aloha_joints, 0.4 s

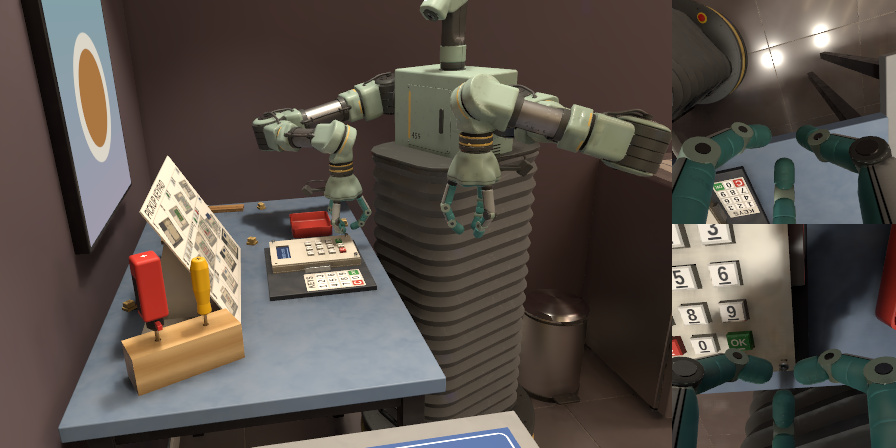R joints 77 22 -88 127 -137 114 36, 337 -44 911, -4 2 -100, -86 -51 3, 20, tips 0 -19 133, 15 9 132, -16 9 132. L joints 82 78 -63 127 -129 134 81, 342 384 1048, 0 0 -100, 17 99 0, 25, tips 0 20 147, 18 -10 147, -18 -10 147. Torso joints 384. Base. Camera 1113 1091 1446, -51 -78 -35, -83 56 -4
[1.427, 1.359, -1.108, 2.216, -2.260, 2.331, 1.412, 0.18, 0.000, 0.020, 0.147, 0.018, -0.010, 0.147, -0.018, -0.010, 0.147, 1.345, 0.389, -1.533, 2.217, -2.392, 1.990, 0.629, 0.14, 0.000, -0.019, 0.133, 0.015, 0.009, 0.132, -0.016, 0.009, 0.132, 0.384, 0.000, 0.000, 0.000]

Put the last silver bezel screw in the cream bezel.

[1.427, 1.358, -1.108, 2.217, -2.260, 2.332, 1.413, 0.47, 0.000, 0.045, 0.147, 0.039, -0.023, 0.147, -0.039, -0.022, 0.147, 1.361, 0.481, -1.527, 2.236, -2.363, 1.972, 0.568, 0.12, 0.000, -0.017, 0.132, 0.014, 0.008, 0.131, -0.015, 0.008, 0.131, 0.384, 0.000, 0.000, 0.000]
